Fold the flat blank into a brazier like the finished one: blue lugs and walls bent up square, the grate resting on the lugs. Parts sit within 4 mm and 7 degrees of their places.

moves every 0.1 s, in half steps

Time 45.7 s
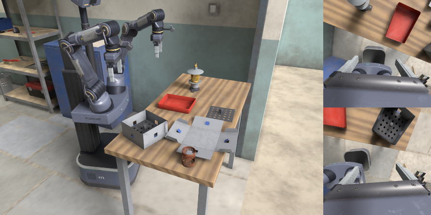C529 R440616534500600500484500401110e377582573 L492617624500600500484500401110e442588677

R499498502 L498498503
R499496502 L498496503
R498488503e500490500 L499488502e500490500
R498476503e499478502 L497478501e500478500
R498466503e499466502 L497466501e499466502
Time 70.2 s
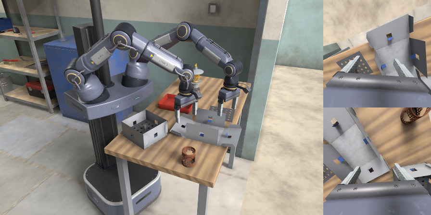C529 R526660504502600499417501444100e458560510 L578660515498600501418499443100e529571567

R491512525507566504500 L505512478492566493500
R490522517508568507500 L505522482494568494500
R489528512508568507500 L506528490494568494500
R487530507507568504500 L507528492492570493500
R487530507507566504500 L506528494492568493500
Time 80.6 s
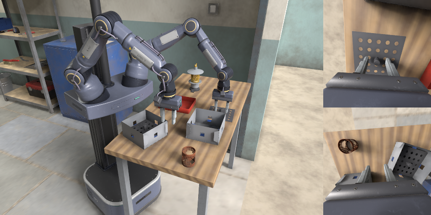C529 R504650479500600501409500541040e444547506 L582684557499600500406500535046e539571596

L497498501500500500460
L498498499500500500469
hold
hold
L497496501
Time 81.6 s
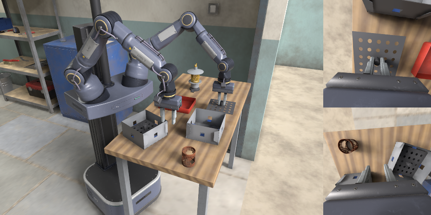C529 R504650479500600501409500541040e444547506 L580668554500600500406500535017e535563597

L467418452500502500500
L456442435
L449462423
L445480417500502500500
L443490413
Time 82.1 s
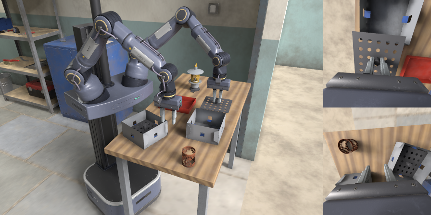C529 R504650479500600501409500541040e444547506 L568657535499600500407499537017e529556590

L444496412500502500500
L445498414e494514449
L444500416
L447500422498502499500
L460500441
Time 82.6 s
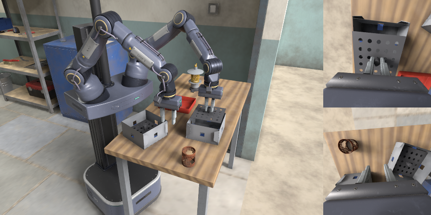C529 R504650479500600501409500541040e444547506 L554657513500600500408500538017e526559576

L470500456500502500500
L485500478
hold
hold
hold
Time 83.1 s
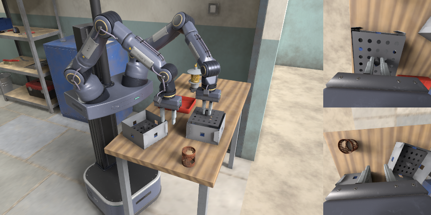C529 R504650479500600501409500541040e444547506 L552658509499600500408500538017e525560572

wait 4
L499498502
hold
hold
hold
L499514502
L499532502
L499544502
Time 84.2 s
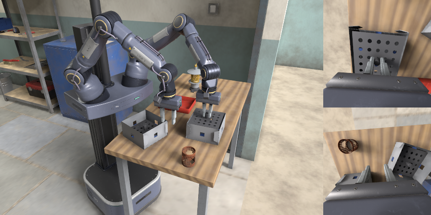C529 R504650479500600501409500541040e444547506 L552663509499600500408499539017e526562571

L497544501
L497546501
L497542501
L497532501
L499520502500500500523
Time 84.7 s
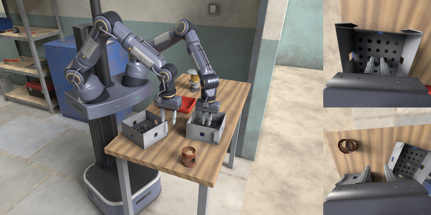C529 R504650479500600501409500541040e444547506 L552674509499600500408499538017e528568568

hold
hold
hold
hold
L497498501
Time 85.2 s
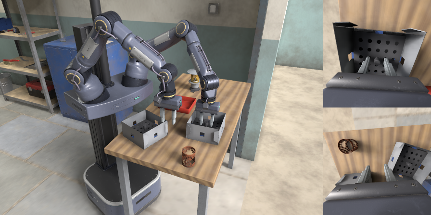C529 R504650479500600501409500541040e444547506 L552675509499600500408499538040e528569567

L497494501
L497472501
L497446501
L497426505
L500418512
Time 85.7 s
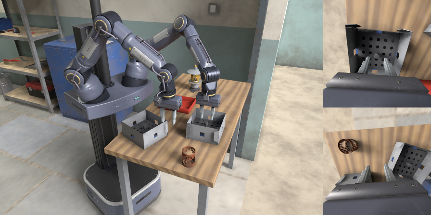C529 R504650479500600501409500541040e444547506 L552665510499600500408499538040e526563570

L505426532
L511442554
L517456569
L516466573
L516472573
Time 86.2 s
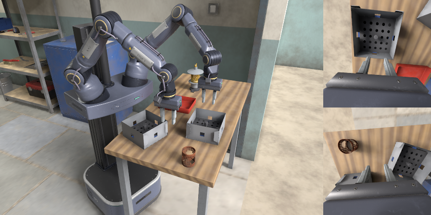C529 R504650479500600501409500541040e444547506 L556651524499600500408500538040e524552584

L513476562
L507484536
L501494514
hold
hold
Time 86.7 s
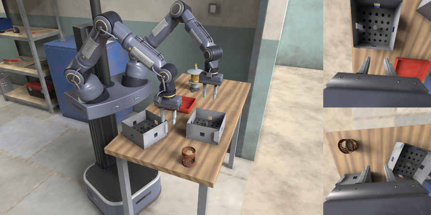C529 R504650479500600501409500541040e444547505 L558648532499600500408499539040e523549591

hold
hold
hold
hold
hold
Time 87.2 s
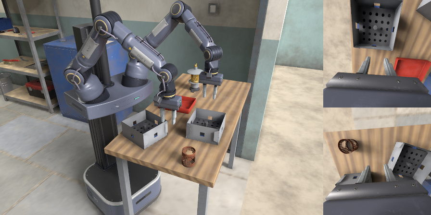C529 R504650479500600501409500541040e444547506 L558648532499600500408499538040e523549590

hold
hold
hold
hold
hold
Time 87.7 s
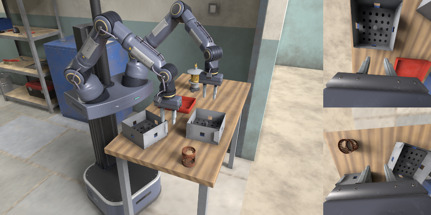C529 R504650479500600501409500541040e444547506 L558648532499600500408499538040e523549590

done
